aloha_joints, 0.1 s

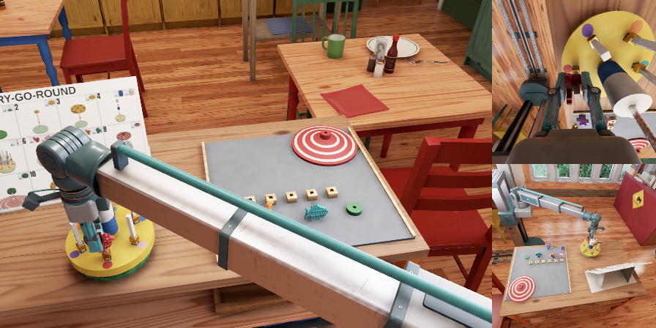R joints 39 94 214 214 0 -94 -38, 734 -563 974, 0 0 -100, -2 -100 0, 24. Torso joints 643. Base. Camera 526 73 1649, -13 -77 -63, -98 18 -1
[0.688, 1.649, 0.214, 0.214, -0.001, -1.647, -0.672, 0.25, 0.643, 0.000, 0.000, 0.000]

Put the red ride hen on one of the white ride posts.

[0.688, 1.632, 0.213, 0.214, -0.001, -1.628, -0.672, 0.15, 0.643, 0.000, 0.000, 0.000]
